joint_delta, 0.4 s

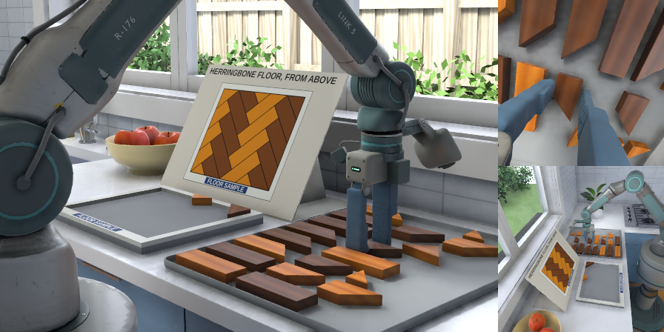R joints -6 38 95 0 46 83, 614 58 23, 1 0 -100, 97 22 1, 44. Torso joints 196. Base. Camera -115 -853 379, 47 86 -20, 88 -48 -1

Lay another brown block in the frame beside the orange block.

R501505500500495499499 B500500500
